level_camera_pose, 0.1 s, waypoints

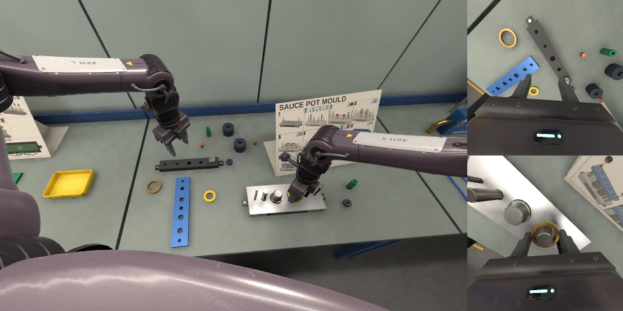R 227 658 304, 0 100 0, 63 0 78, 58. L -194 546 431, 0 100 0, 56 0 83, 56. Base. Camera 1579, 0 81 58, 100 0 0
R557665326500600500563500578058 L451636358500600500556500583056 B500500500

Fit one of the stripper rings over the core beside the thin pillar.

R557666326500600500563500578047 L451637358500600500556500583056
